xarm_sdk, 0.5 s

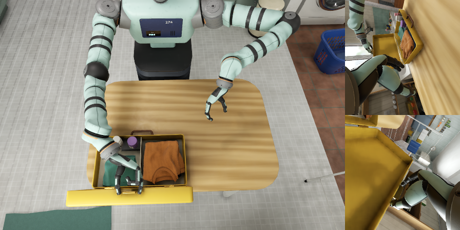R 831 -96 281, 94 0 -33, 0 100 0, 31, tips 13 9 105, 13 70 106, 5 37 62. L 517 228 167, 55 29 -79, -46 89 0, 61, tips 13 -2 105, 18 -76 106, 3 -76 105. Base. Camera 937 28 981, -46 2 -89, 2 100 1
right.set_servo_cartesian([830.6, -95.9, 281.5, 179.4, 70.9, 179.5])
right.set_gripper_position(331)
right.move_thumb(12.9, 9.3, 105.0)
right.move_index(12.8, 70.0, 105.7)
right.move_middle(5.1, 36.5, 62.3)
left.set_servo_cartesian([516.6, 228.3, 166.8, 179.8, 38.1, -152.6])
left.set_gripper_position(646)
left.move_thumb(12.5, -2.4, 104.6)
left.move_index(18.1, -76.4, 105.7)
left.move_middle(3.3, -76.1, 105.4)
base.move(0.0, 0.0, 0.0)

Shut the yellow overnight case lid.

right.set_servo_cartesian([830.4, -96.2, 281.7, 179.4, 70.9, 179.5])
right.set_gripper_position(267)
right.move_thumb(12.9, 13.8, 105.0)
right.move_index(12.8, 64.2, 105.7)
right.move_middle(5.2, 36.6, 62.4)
left.set_servo_cartesian([516.6, 228.0, 166.8, 179.7, 38.1, -152.6])
left.set_gripper_position(648)
left.move_thumb(12.6, -2.1, 104.6)
left.move_index(18.0, -76.0, 105.7)
left.move_middle(3.4, -75.7, 105.4)
base.move(0.1, 0.3, 0.0)
